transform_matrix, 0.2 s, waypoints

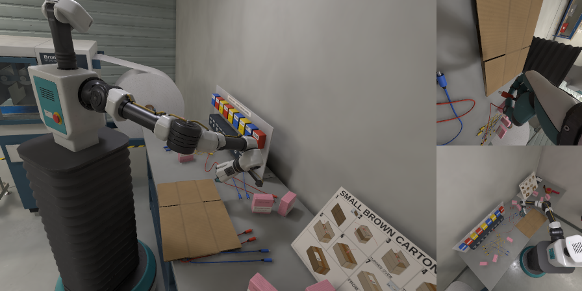R 300 -544 122, 65 53 -54, -76 51 -41, 0, tips 18 36 105, 19 57 107, 7 43 64, -9 41 58, -20 38 54. Base. Camera -544 -929 764, 79 40 -47, 49 -87 9
matrix: -0.059 -0.758 0.650 0.300 -0.678 0.508 0.531 -0.544 -0.732 -0.410 -0.544 0.122; gripper: 0.000; thumb: 0.018 0.036 0.105; index: 0.019 0.057 0.107; middle: 0.007 0.043 0.064; ring: -0.009 0.041 0.058; little: -0.020 0.038 0.054
base: 0.000 0.000 0.000

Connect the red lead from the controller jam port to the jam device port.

matrix: 0.095 -0.776 0.623 0.345 -0.767 0.341 0.543 -0.533 -0.634 -0.530 -0.563 0.154; thumb: 0.022 0.061 0.088; index: 0.025 0.031 0.086; middle: 0.007 0.043 0.065; ring: -0.010 0.041 0.057; little: -0.019 0.038 0.055
